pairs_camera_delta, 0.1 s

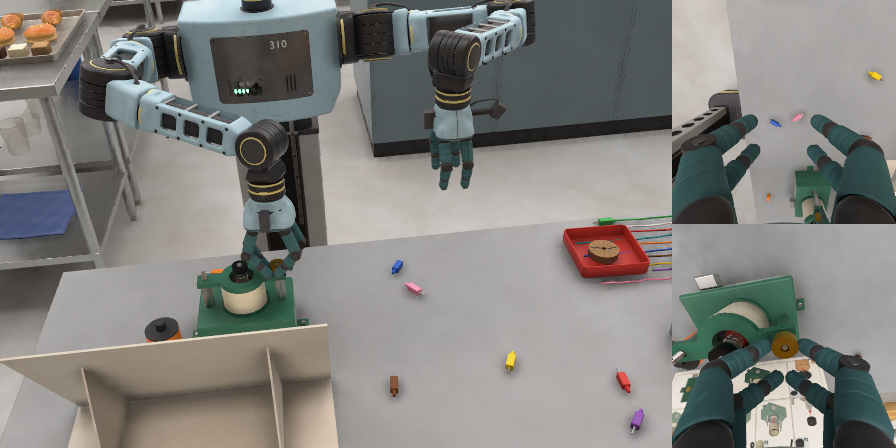R -104 75 1188, 5 91 42, 100 -2 -9, 25, tips 19 -20 130, 19 21 131, -19 9 126, -19 -8 127. L 204 -94 1251, 6 82 57, 8 57 -82, 54, tips 19 35 131, 19 -35 131, -19 -35 131, -19 34 131. Base. Camera 885, -6 -82 -57

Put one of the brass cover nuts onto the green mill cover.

R: position x=+9 y=-9 z=-4 rotation rx=-1.8 ry=-25.0 rz=-17.4 grip=+10 thumb thumb_x=+0 thumb_y=-5 thumb_z=+0 index index_x=+0 index_y=+5 index_z=+0 middle middle_x=+0 middle_y=+12 middle_z=+3 ring ring_x=+0 ring_y=-13 ring_z=+3 | L: position x=+0 y=+0 z=+0 rotation rx=+0.0 ry=+0.1 rz=-0.1 grip=+1 thumb thumb_x=+0 thumb_y=-1 thumb_z=+0 index index_x=+0 index_y=+0 index_z=+0 middle middle_x=+0 middle_y=+0 middle_z=+0 ring ring_x=+0 ring_y=+0 ring_z=+0 | base forward=+0 left=+0 turn_left=+0.0
